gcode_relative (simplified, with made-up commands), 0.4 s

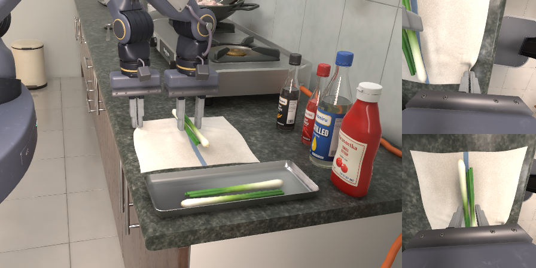R 507 10 41, 0 0 -100, -99 -11 0, 29. L 398 97 13, 3 0 -100, -100 -5 -3, 2. Base. Camera 316 -857 425, 22 88 -42, 97 -22 5

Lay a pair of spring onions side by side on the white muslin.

T1 G91 G1 X-0.5 Y5.5 Z-22.6 A-0.1 B0.0 C-2.5 S26.6
T2 G91 G1 X0.7 Y0.5 Z0.9 A0.0 B0.0 C0.0 S4.8
